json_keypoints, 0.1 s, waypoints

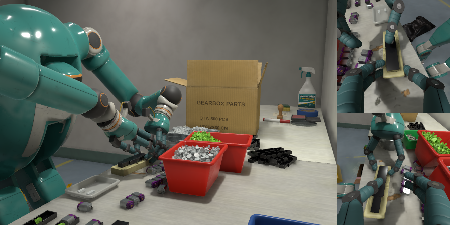R 394 17 63, 15 75 -65, 99 -6 15, 46, tips 0 -32 146, 12 31 147, -12 32 147. L 372 79 23, -12 -67 -74, -95 30 -12, 39, tips 0 29 145, 12 -27 146, -12 -29 146. Camera 816 -807 316, -37 91 -16, 93 38 0
{"right": {"points": [376.3, -72.7, 141.1, 361.1, 19.1, 58.3, 426.6, 15.2, 68.6], "thumb": [0.0, -32.1, 145.7], "index": [11.5, 31.1, 146.8], "middle": [-11.5, 31.7, 146.9]}, "left": {"points": [386.0, 158.7, 111.6, 343.6, 87.7, 19.7, 399.7, 69.9, 26.7], "thumb": [0.0, 28.7, 145.1], "index": [11.5, -26.7, 146.4], "middle": [-11.5, -28.6, 146.3]}}

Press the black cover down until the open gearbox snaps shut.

{"right": {"points": [360.9, -77.5, 131.8, 348.1, 21.5, 58.9, 406.2, 20.0, 70.8], "thumb": [0.0, -29.3, 145.5], "index": [11.5, 28.5, 146.6], "middle": [-11.5, 29.0, 146.7]}, "left": {"points": [386.0, 159.2, 110.9, 350.1, 85.5, 20.4, 392.9, 71.9, 25.8], "thumb": [0.0, 19.4, 142.8], "index": [11.5, -20.1, 144.9], "middle": [-11.5, -19.1, 144.3]}}
